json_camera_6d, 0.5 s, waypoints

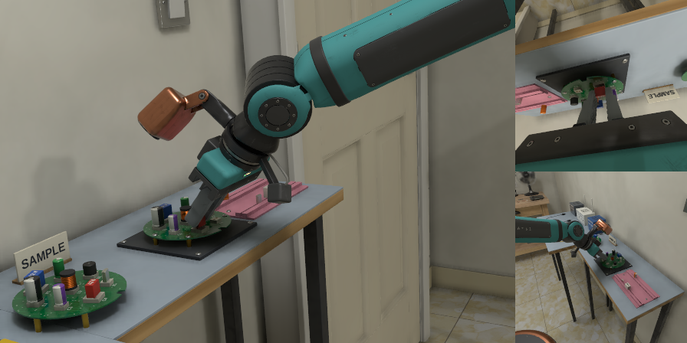R -83 61 967, -49 70 53, -52 25 -82, 17. Camera 342, -7 -96 -25
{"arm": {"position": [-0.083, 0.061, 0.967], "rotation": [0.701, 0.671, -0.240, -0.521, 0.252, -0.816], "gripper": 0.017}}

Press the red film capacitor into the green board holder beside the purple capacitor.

{"arm": {"position": [-0.084, 0.071, 0.970], "rotation": [0.703, 0.671, -0.236, -0.516, 0.253, -0.818], "gripper": 0.000}}
